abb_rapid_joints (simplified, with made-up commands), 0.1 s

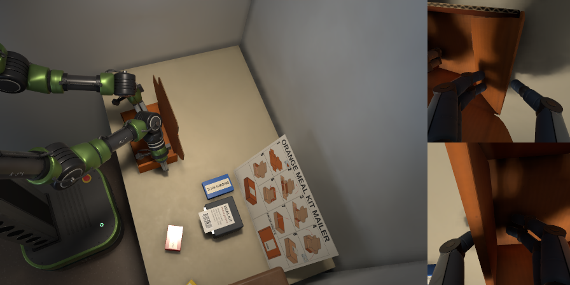R joints -23 17 52 -38 -85 -56, 509 -115 798, 7 0 -100, 1 100 0, 31, tips 0 -24 146, 12 29 144, -12 19 145. L joints -19 5 77 -27 -80 -63, 513 98 841, 21 -28 -94, 3 96 -28, 42, tips 0 30 145, 12 -32 146, -12 -28 147. Torso joints 786. Base. Camera 385 -585 2106, 24 33 -91, 91 -41 10
T_ROB_R: MoveAbsJ [-23.1,16.7,52.1,-37.7,-85.4,-55.8], v10, fine, tool0;
T_ROB_R: g_MoveTo 31.4;
T_ROB_R: Set_thumb [0.0,-24.3,145.8];
T_ROB_R: Set_index [11.5,29.3,143.8];
T_ROB_R: Set_middle [-11.5,19.2,145.4];
T_ROB_L: MoveAbsJ [-18.6,5.0,76.5,-26.7,-79.8,-62.6], v10, fine, tool0;
T_ROB_L: g_MoveTo 42.5;
T_ROB_L: Set_thumb [0.0,29.6,145.2];
T_ROB_L: Set_index [11.5,-31.6,146.5];
T_ROB_L: Set_middle [-11.5,-28.3,146.6];
Set_torso [785.6];
Set_base [0.0,0.0,0.0];

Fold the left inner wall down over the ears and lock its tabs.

T_ROB_R: MoveAbsJ [-23.5,17.4,49.6,-37.9,-84.6,-54.6], v100, fine, tool0;
T_ROB_R: g_MoveTo 35.2;
T_ROB_R: Set_thumb [0.0,-21.3,145.0];
T_ROB_R: Set_index [11.5,42.1,146.5];
T_ROB_R: Set_middle [-11.5,19.5,146.6];
T_ROB_L: MoveAbsJ [-18.3,11.9,64.4,-26.9,-81.4,-67.0], v500, fine, tool0;
T_ROB_L: g_MoveTo 38.3;
T_ROB_L: Set_thumb [0.0,28.0,144.9];
T_ROB_L: Set_index [11.5,-27.6,146.2];
T_ROB_L: Set_middle [-11.5,-26.9,145.6];
